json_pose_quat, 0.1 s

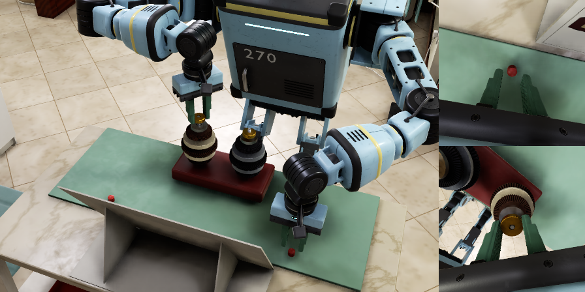R 406 -114 1057, 0 0 -100, 76 -64 0, 30. L 585 187 908, 1 -1 -100, 0 -100 1, 28. Camera 1331 299 1819, -71 -28 -65, -36 93 0
{"right": {"position": [0.406, -0.114, 1.057], "rotation": [0.000, -0.907, -0.421, 0.003], "gripper": 0.030}, "left": {"position": [0.585, 0.187, 0.908], "rotation": [0.007, 1.000, 0.000, 0.006], "gripper": 0.028}}

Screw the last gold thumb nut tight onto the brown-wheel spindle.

{"right": {"position": [0.406, -0.114, 1.052], "rotation": [-0.002, -0.911, -0.413, 0.003], "gripper": 0.000}}
